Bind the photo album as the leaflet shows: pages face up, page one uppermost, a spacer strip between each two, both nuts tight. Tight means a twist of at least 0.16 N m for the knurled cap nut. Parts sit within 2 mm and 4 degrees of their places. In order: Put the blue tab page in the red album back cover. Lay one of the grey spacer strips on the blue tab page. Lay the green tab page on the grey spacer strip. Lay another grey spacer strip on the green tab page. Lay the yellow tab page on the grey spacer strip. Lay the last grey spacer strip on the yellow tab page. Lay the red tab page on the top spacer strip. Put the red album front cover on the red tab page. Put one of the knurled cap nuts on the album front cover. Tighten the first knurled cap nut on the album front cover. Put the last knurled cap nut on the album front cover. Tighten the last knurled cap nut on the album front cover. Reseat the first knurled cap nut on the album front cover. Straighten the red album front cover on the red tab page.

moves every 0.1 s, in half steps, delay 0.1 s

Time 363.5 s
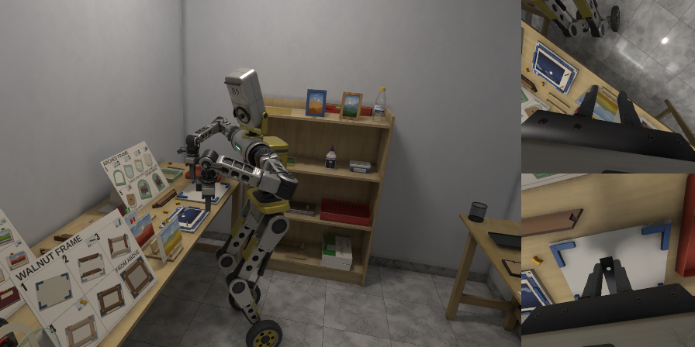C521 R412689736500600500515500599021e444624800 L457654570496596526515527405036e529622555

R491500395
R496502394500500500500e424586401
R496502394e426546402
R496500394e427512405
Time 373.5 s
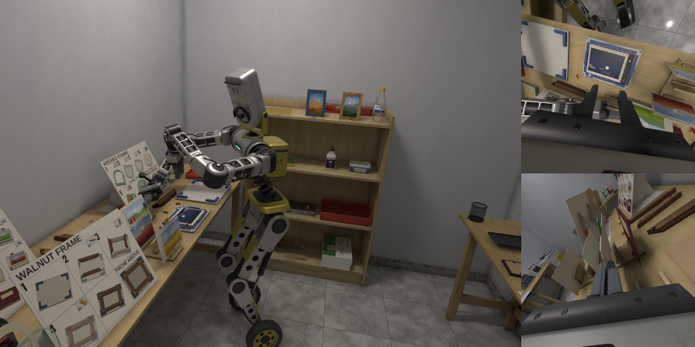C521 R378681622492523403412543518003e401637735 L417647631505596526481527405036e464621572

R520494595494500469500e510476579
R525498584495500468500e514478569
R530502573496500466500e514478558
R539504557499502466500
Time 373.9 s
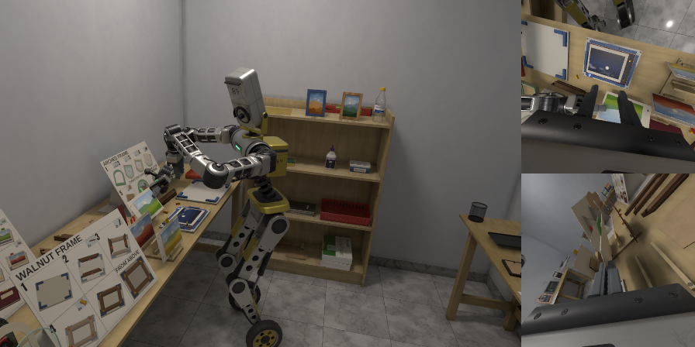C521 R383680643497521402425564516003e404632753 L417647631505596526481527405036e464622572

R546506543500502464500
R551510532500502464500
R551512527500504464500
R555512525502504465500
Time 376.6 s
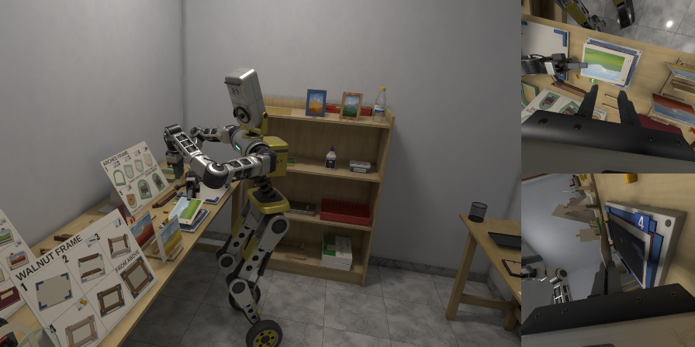C521 R420693664507522403504597522003e414635774 L417647631505596526481527405036e464622572

R500516500
R500510500
hold
hold
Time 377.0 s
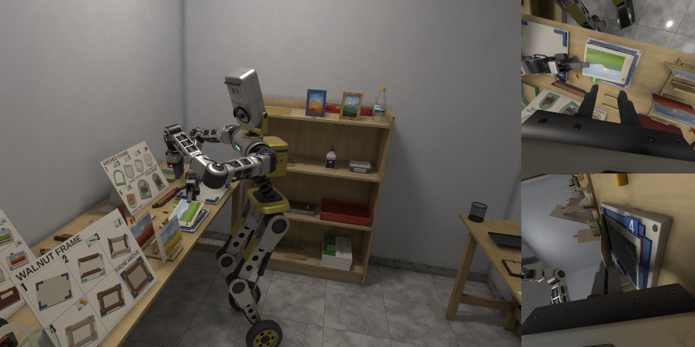C521 R420696664507522403504597522003e413637772 L417647631505596526481527405036e464622572

hold
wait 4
R500500500500500500521
hold
hold
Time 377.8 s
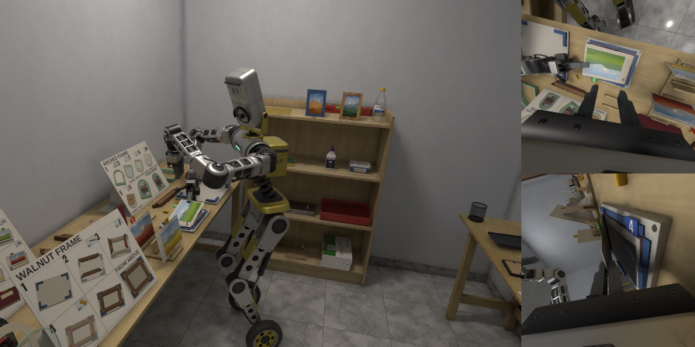C521 R420696664507522403504597522020e413637772 L417647631505596526481527405036e464622572

hold
R500502500503500499500
R501504503506500499500
R501506506514500497500
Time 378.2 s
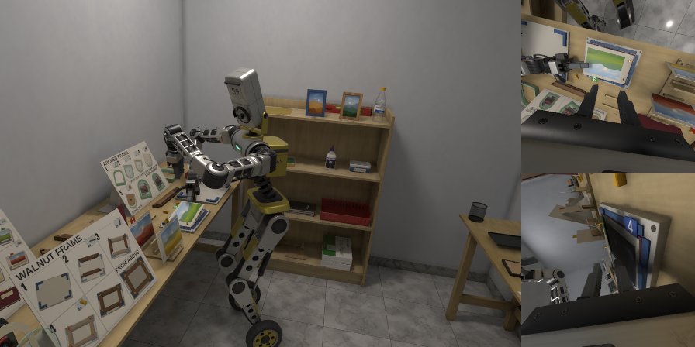C521 R420696664507523403505597523024e413637772 L417647631505596526481527405036e464622572

R502508508522500496500
R502510511522500496500
R503510514519498496500
R505510518514498497500
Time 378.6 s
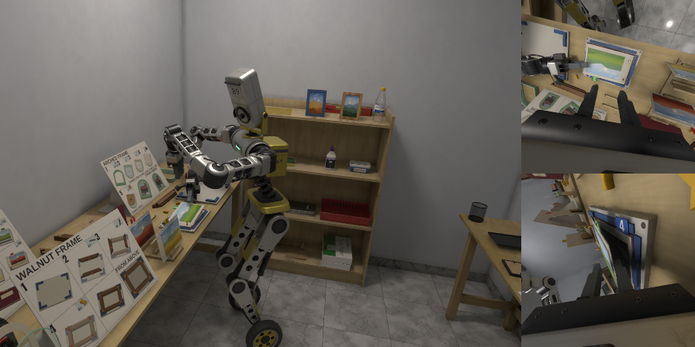C521 R421699667508537407508592537024e414633774 L417647631505596526481527405036e464622572

R504506519
R505502521
R505496518
R504482519e517486526
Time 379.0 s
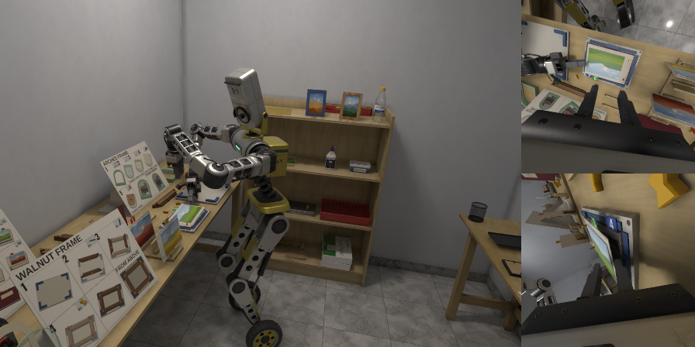C521 R422699671508541409508591541024e414630775 L417647631505596526481527405036e464622572

R503466524e526478537
R504466519e520474528
R503482509e509486511
hold
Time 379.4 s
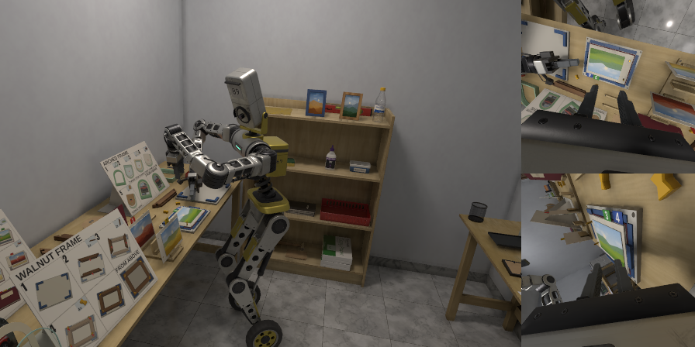C521 R423693675508541409508591541024e418626781 L417647631505596526481527405036e464621572

hold
hold
R493498503504504498512 L508502488500498500500
R483496508505510496500 L516504472500496500500
R469492513509518494500 L532506452500492500500
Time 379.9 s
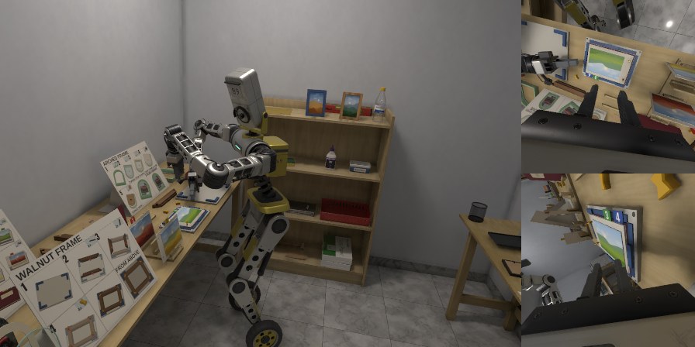C521 R422693676508542409509590542025e419625782 L418647630505596526482526405036e464622571

R461490519513526492500 L546508432500488500500
R456486523514528490500 L552508419500488500500
R452486525515530488500 L557510415501488498500
R449486526515532488500 L557510415499486497500
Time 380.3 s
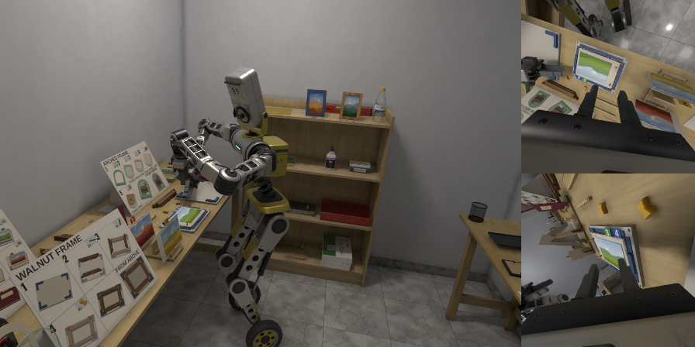C521 R414691680495549413522585547036e425625788 L427649616502596527489527404036e478624562

R451488530515532488500 L557510415498486499500
R449486529515530488500 L555510414500486500500
R451486527515530488500 L556512413500486500500
R451486527517532490500 L555510414498486499500
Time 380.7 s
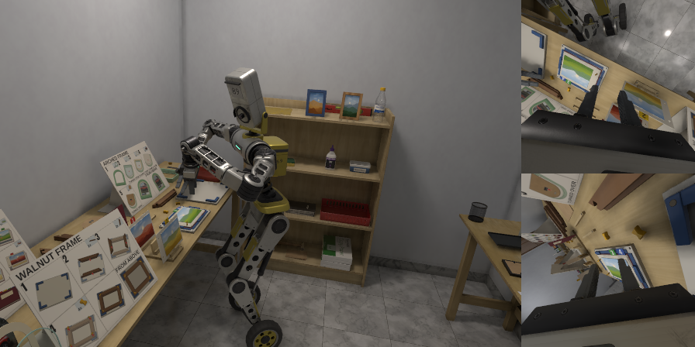C521 R404688685481559421539578549036e431627793 L438651599500596527499527404036e500625554

R452486528517532490500 L554510416498486499500
R454488532515528488500 L553510418501486498500
R458488537514524490500 L549510424501488498500
R467488545516518491500 L537506445498492499500
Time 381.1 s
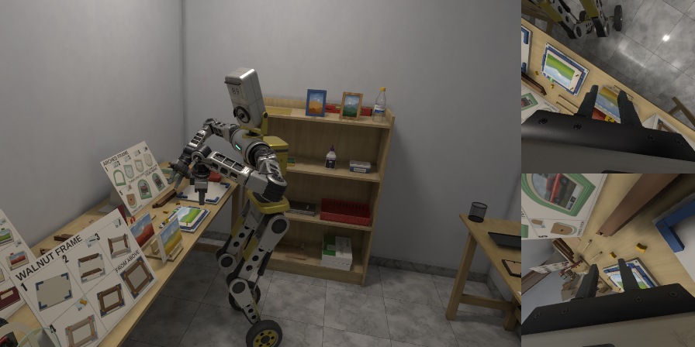C521 R392685692470571437559566546036e431625793 L452653578497596527511527404036e521624554

R473492554516512491500 L522504467498494499500
R479494563513506495500 L510502485
R487494573513498495500
R497496583512490493500 L500500500
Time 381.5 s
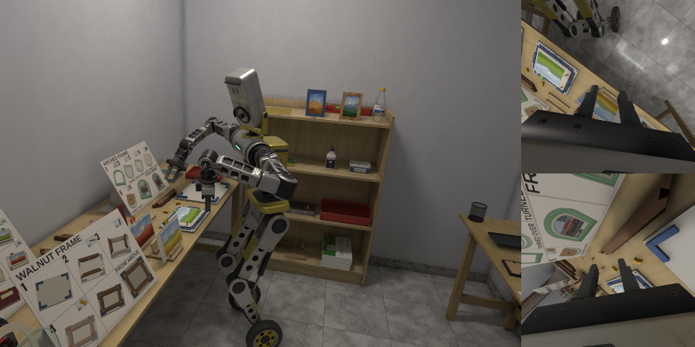C521 R386683704468579448568557546036e435624796 L457654570496596527515527405036e529622555

R505498590511484495500
R509498598512480496500
R510500603512476496500e562510522 Le500498500
R513500605509472497500
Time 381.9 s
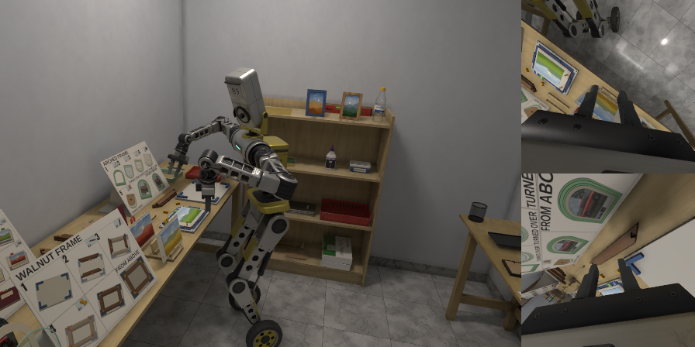C521 R387682724477585453564550558036e448623802 L457654570496596526515527405036e528622555

R515500604509472497500
R515502607511472495500
R512500607511472495500
R514500608512472496500
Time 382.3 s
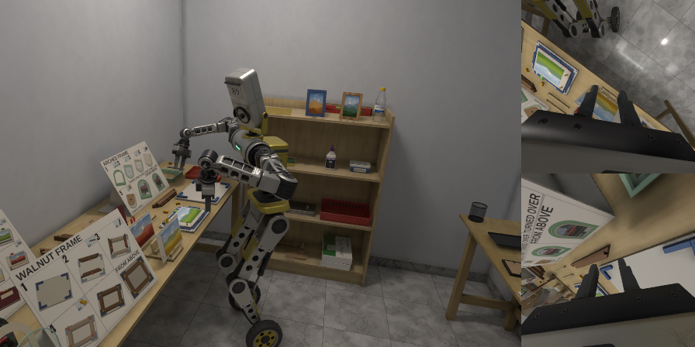C521 R390682748489589455552544574036e460626805 L457654570496596526515527405036e528622555

R514502608512474496500e518506502
R512502607512474496500e509506501
R512500607512472496500e500500500
R515502607512474496500e500498500
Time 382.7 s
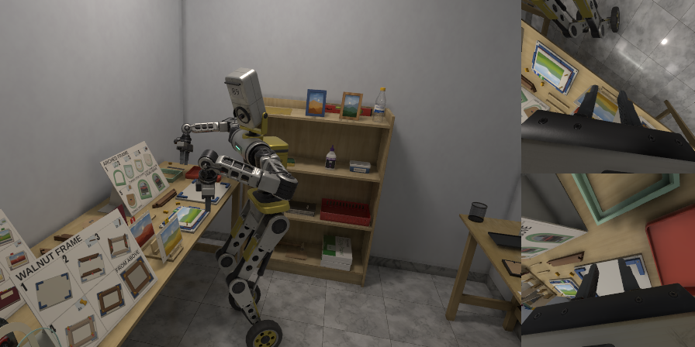C521 R393682772500592461537536586036e464626806 L457654570496596526515527405036e528622555

R517506608514476497500
R521510605516478498500
R527514603517480500500
R532520599518484502500e521504502
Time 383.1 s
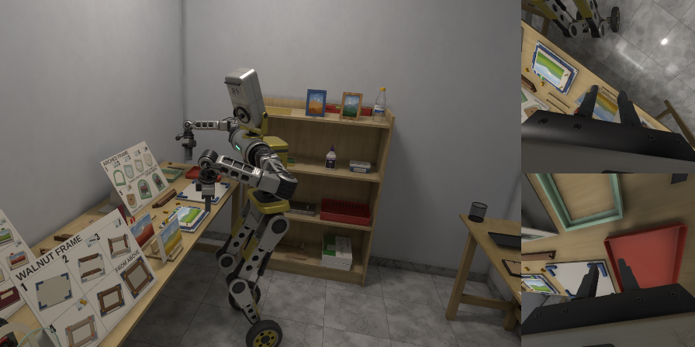C521 R397683795508595470520528594036e465626806 L457654570496596526515527405036e528622555

R536524597518486505500e529506503
R543530594519488508500e539504502
R547534592520492509500e548506501
R549536588522494510500
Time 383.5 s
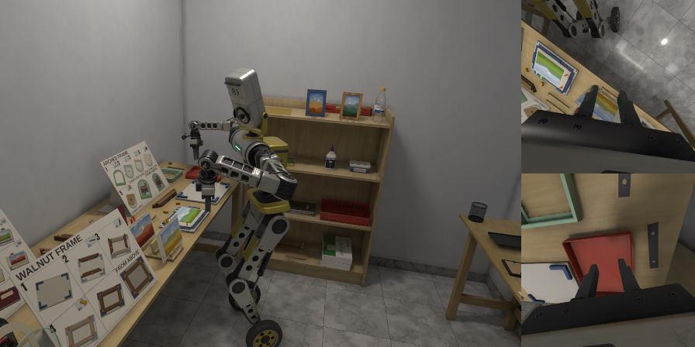C521 R406688817508598484509516598036e471627807 L457654570496596526515527405036e528622555

R549538586520494509500
R537544566516496508500
R524552543510498507500
R512548522505498503500
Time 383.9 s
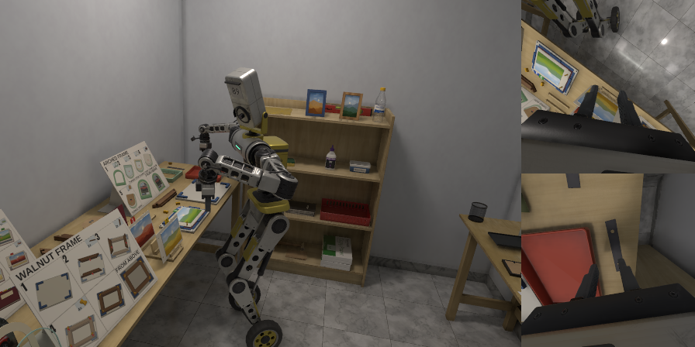C521 R416697834501600498504502600036e480627806 L457654570496596526515527405036e529622555

R503536507e496512499
R498518499
hold
hold
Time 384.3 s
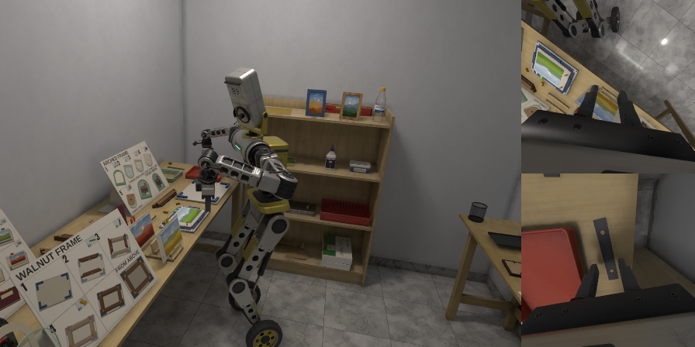C521 R417705837500600500503500600036e479629806 L457654570496596526515527405036e529622555

hold
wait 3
R503508502
R505516503501502498500
R505522503
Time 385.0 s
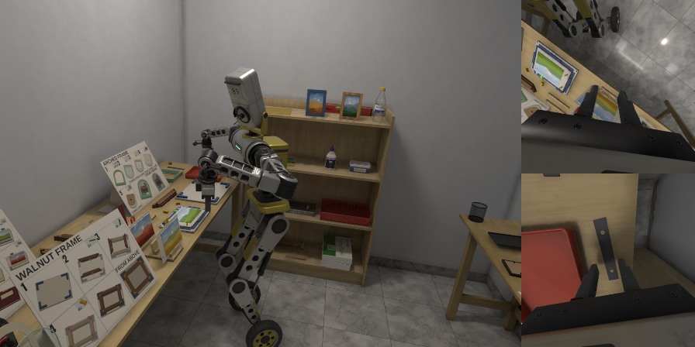C521 R418705837500600500503500600036e479629806 L457654570496596526515527405036e529622555

R503524502
R502520501
R500514500
R498508499
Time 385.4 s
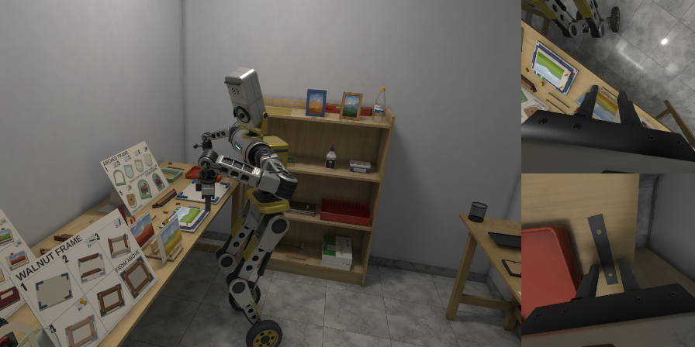C521 R418710838500600500504500600036e478630806 L457654570496596526515527405036e529622555

hold
hold
R498504499500500500465
hold
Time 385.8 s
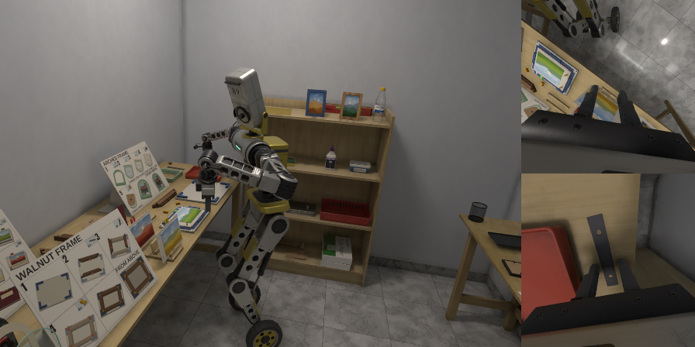C521 R418711838500600500504500600036e478630806 L457654569496596526515527405036e528622555

hold
hold
R500500500
R500476500
R499448497e520492499
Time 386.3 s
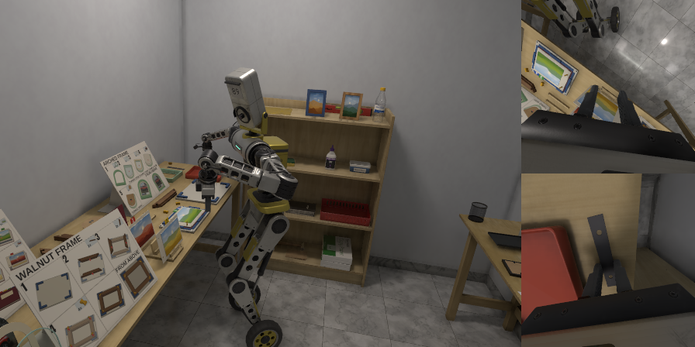C521 R418710837500600500504500600021e478630806 L457654570496596526515527405036e529622555

R503428478500502500500e533490498
R500420457500504500500e536486497
R497432436
R493452418498504499500
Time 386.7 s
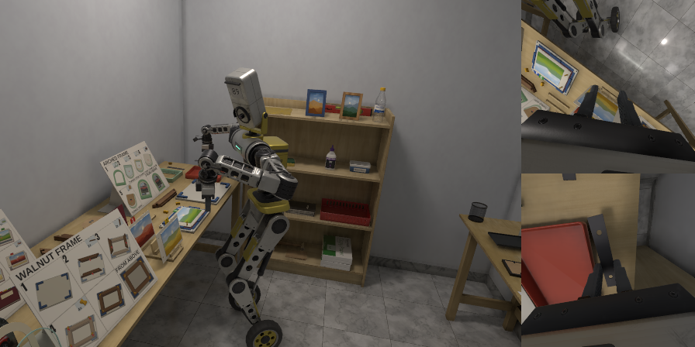C521 R418694831500600501506499600021e484627806 L457654570496596526515527405036e528622555

R486474406
R482492398498502499500e497500501
R479498395e484506502
R479500395e479504503
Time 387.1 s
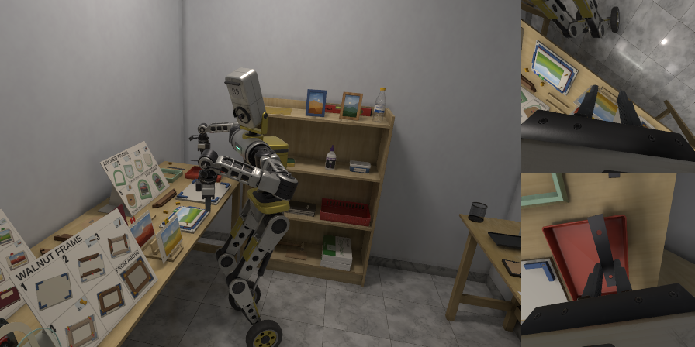C521 R415689813500600501508499600021e487625806 L457654570496596526515527405036e528622555

R479500395500502500500e466498504
R479502395e461496505
R479500395497502501500e455500503
R479500395e446500502
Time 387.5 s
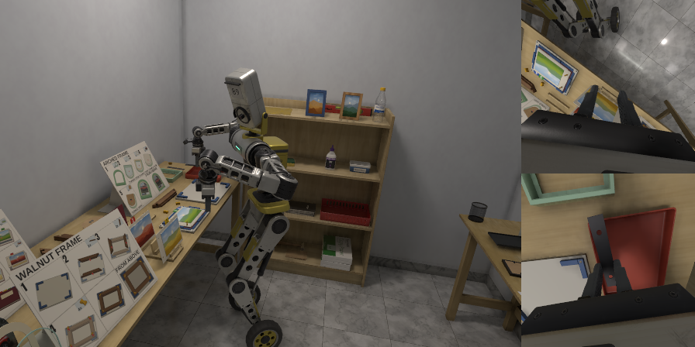C521 R410690786500600501509499600021e480625807 L457654570496596526515527405036e528622555

R479500395e433498499
R479500395500502500500
R478500396
R481500396498502499500
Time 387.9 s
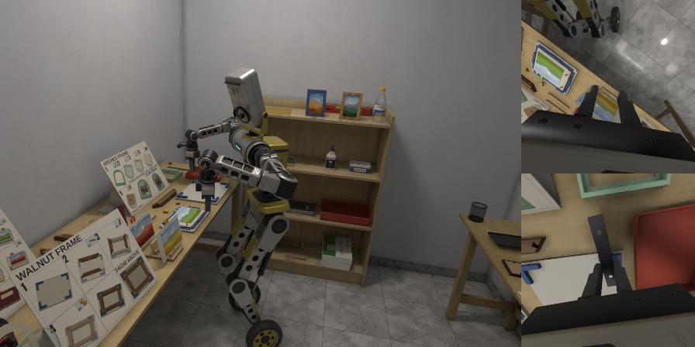C521 R406689766500600501510499600021e465625806 L457654570496596526515527405036e528622555

R485500396
R488500396500502500500
R493500396
R497500397499502502500
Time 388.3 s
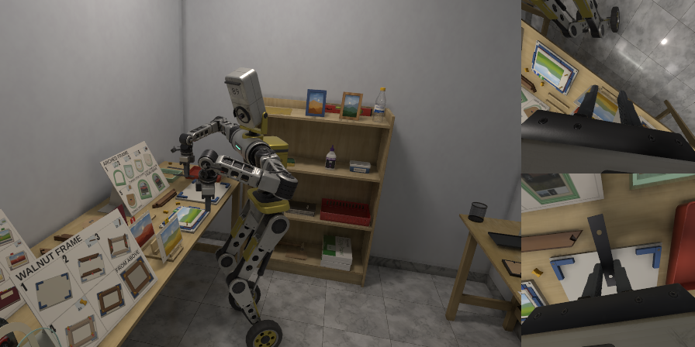C521 R402689739501600501511499599021e444623800 L457654570496596526515527405036e528622555

R503500396e412494441
R507500396498502499500e415492433
R510498396498502499500e420496425
R514500396e428498418
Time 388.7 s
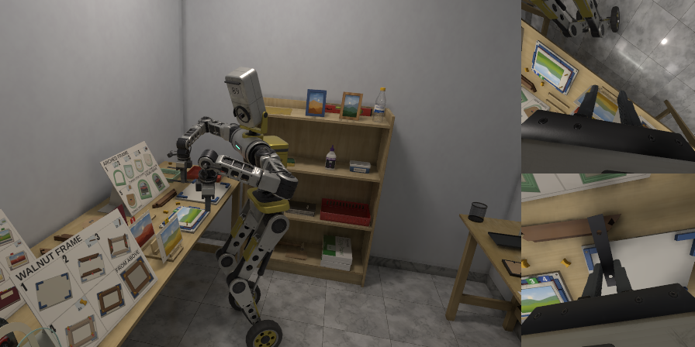C521 R403690716501600501513499599021e424622787 L457654570496596526515527405036e529621555

R520500395499502502500e432498411
R523500397e441500405
R523500397500502500500e449500403
R524500396e457504396
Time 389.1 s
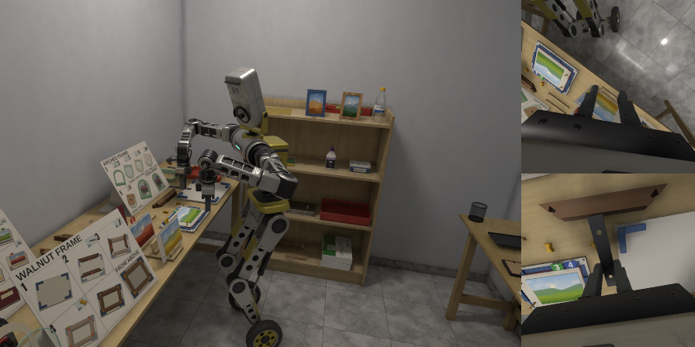C521 R408690693500600501514499599021e408622767 L457654570496596526515527405036e529622555

R523498395498502499500e468502394
R521500396
R523500397
R524500396499502502500
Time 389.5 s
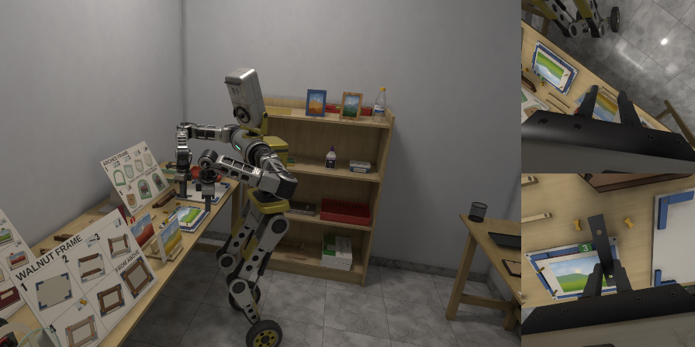C521 R413690670501600501515499599021e401623743 L457654570496596526515527405036e528622555

R523500395
R521500396
R520502398498502499500
R519510400
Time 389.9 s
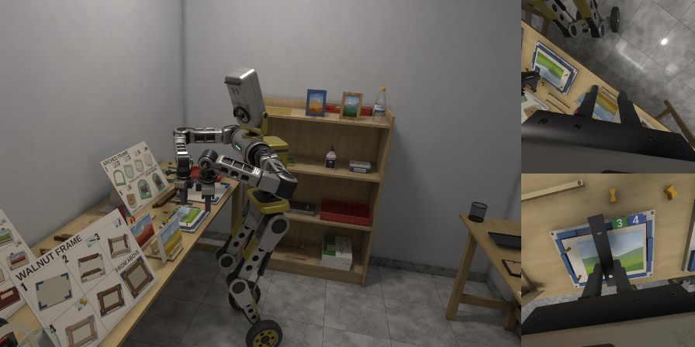C521 R418690646500600501516499599021e401624719 L457654570496596526515527405036e528622555

R512528407499504502500
R505544421499504502500
R499542451
R497530479
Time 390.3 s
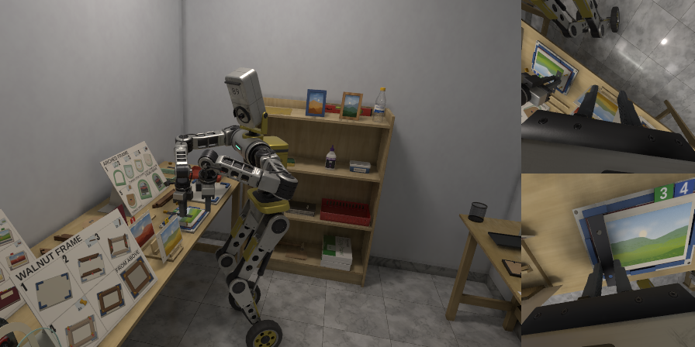C521 R421696627501600501519499598021e408629699 L457654569496596526515527405036e528622555

R498516496
hold
hold
hold
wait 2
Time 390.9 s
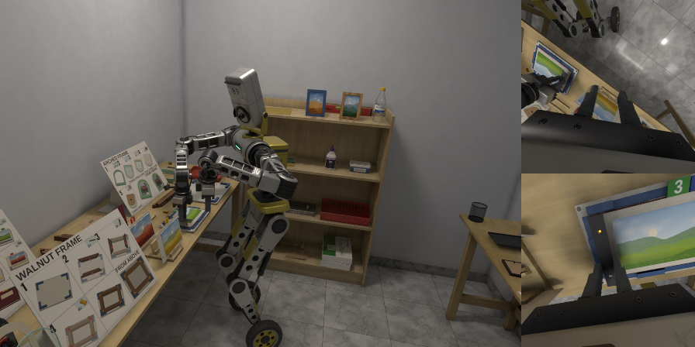C521 R421699626500600500519500598021e410631696 L457654570496596526515527405036e529622555

hold
R497504501500502500500
R497508501
R500512500
R502514501
R500516500
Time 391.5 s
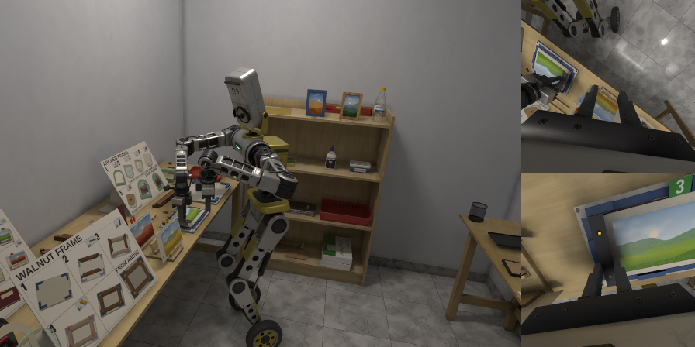C521 R420700626500600500520500598021e410632696 L457654570496596526515527405036e529622555

R500518500
R500516500
R500512500
hold
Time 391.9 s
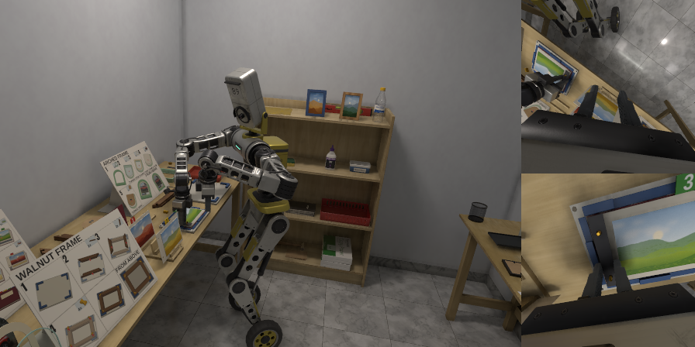C521 R420704626500600500520500598021e410634696 L457654570496596526515527405036e529622555

hold
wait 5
R500500500500500500513
hold
hold
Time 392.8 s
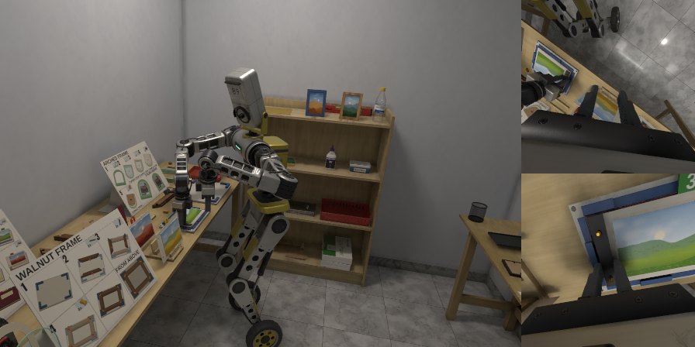C521 R420705626500600500520500598029e410634696 L457654570496596526515527405036e529622555

hold
R500486500 L497498505500502500500
R500458500497498501500 L489496517
R496448502492492504500 L474490538500506500500
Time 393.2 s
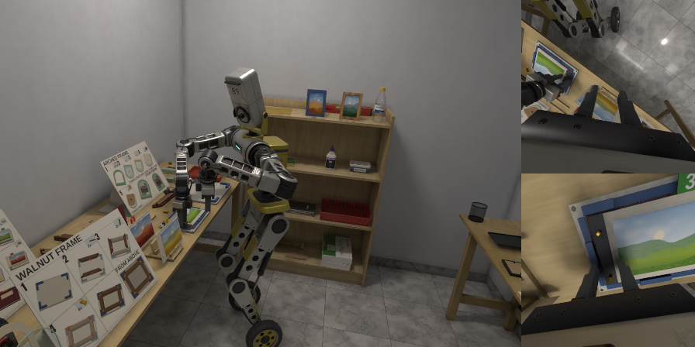C521 R420704626500600500520500598034e410634696 L457654570496596526515527405036e528622555

R491460506484482506500 L460484560500510500500
R488474507478476507500 L450482575500512500500
R488478507476474508500 L446480584500514500500
R489478505474472509500 L445480586500514500500
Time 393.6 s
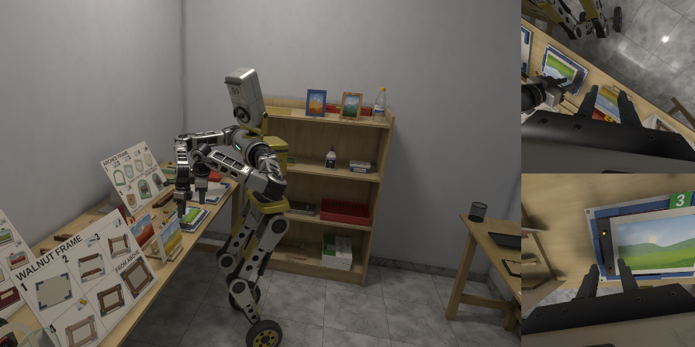C521 R419695627497599489508511599034e406629703 L449651582498596527509527404036e516623553

R488478507474472509500 L445480586502514501500
R490478508476474508500 L445480586502514501500
R491478506476474508500e486492556 L443478585500514500500
R491478506474474509500e494492530 L443478585500514500500e406476533
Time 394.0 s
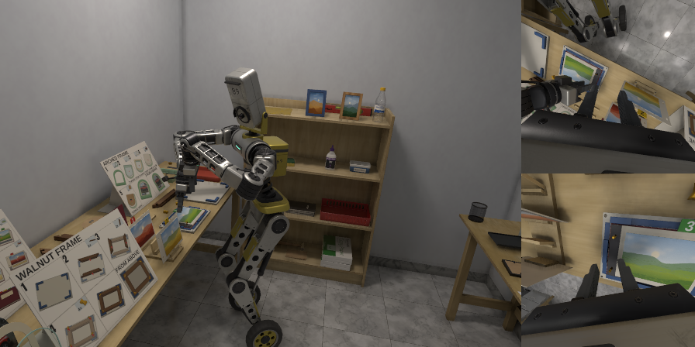C521 R416690629494595469486530594034e402628715 L437647601501596527498527404036e494624556

R492478509474474509500e492502555 L444480587502514501500e418464536
R492476509474472509500 L446480584501514503500
R492476509474472509500 L446480580499512502500
R493478507476474508500 L457484565500510500500
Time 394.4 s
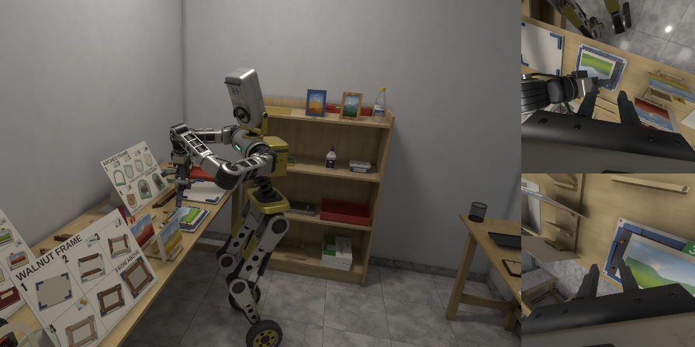C521 R414685630496586450464546582034e400628727 L424642620504596526487527404036e474618564

R493476507476474508500 L471490543502508501500
R493476507476474508500 L484494523
R494476508474474509500
R493478510474474509500 L499500502
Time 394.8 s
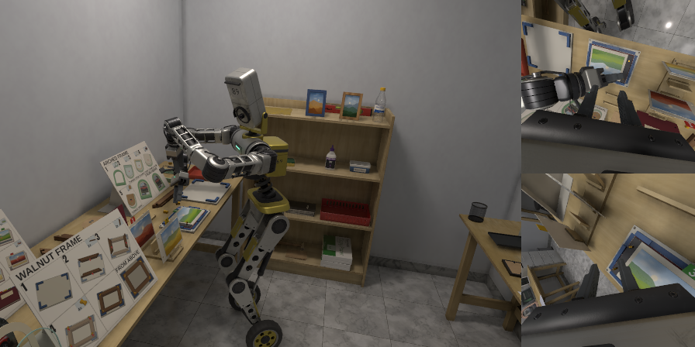C521 R413679632503575434446556562034e401630739 L417639631505596526482527405036e463615572

R495478511474474509500
R499484512474476509500
R503490514472480510500
R506496516469484510500
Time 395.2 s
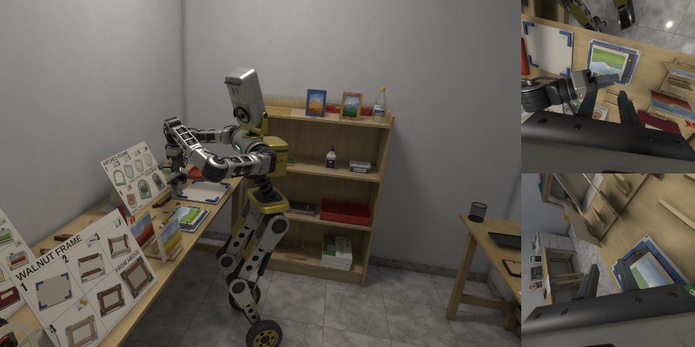C521 R412675634512562422432562539034e403633749 L417639631505596526482527405036e463615572

R509504518469486510500
R514510522468490512500
R519516522468494512500
R522520522466496511500
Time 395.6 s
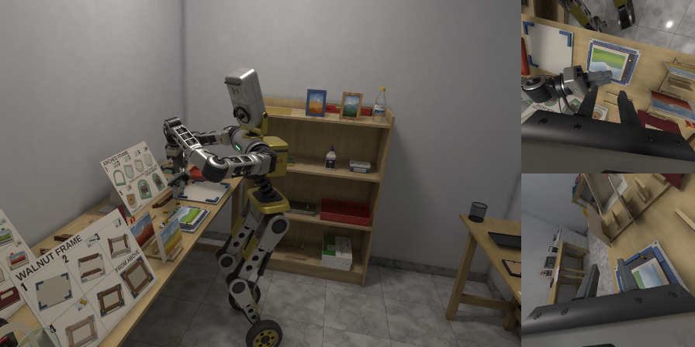C521 R414675638516545412425563519034e407641759 L417639631505596526482527405036e463615572

R524522518467498514500
R522524507470502516500
R521522490477506516500
R519520472486506517500e509530480
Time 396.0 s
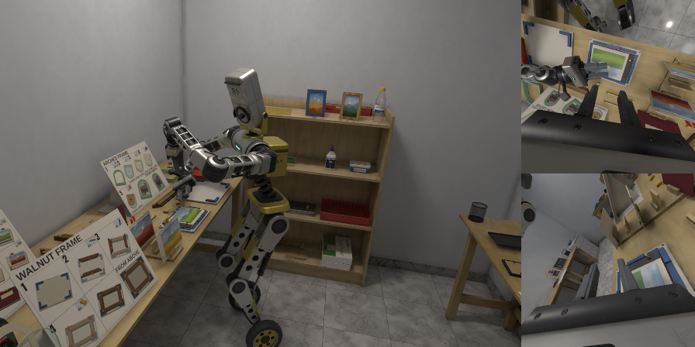C521 R419680642514521403418557501034e419659767 L417639631505596526482527405036e463615572

R519514457492506519500
R517510449497508519500e433444435
R514508440502510518500e422424409
R508512431508512520500
